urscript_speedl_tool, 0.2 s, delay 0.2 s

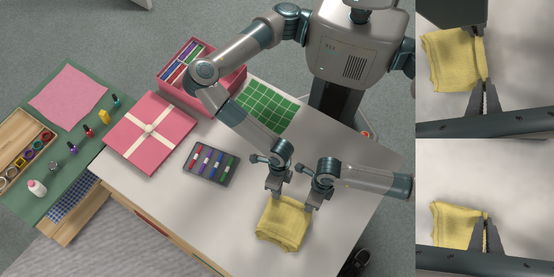R 124 1492 530, 1 98 -18, 43 16 89, 7. L 232 1491 478, -12 99 -12, 43 16 89, 7. Base. Camera 1527, -7 89 45, 100 8 0

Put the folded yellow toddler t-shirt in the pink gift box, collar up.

speedl(in_tool([-0.007, -0.030, -0.083, 0.00, 0.00, 0.00]), a=5) # right
rq_move(241) # right
speedl(in_tool([0.002, -0.034, -0.084, 0.00, 0.00, 0.00]), a=5) # left
rq_move(242) # left
set_base([0.000, 0.000, 0.00])
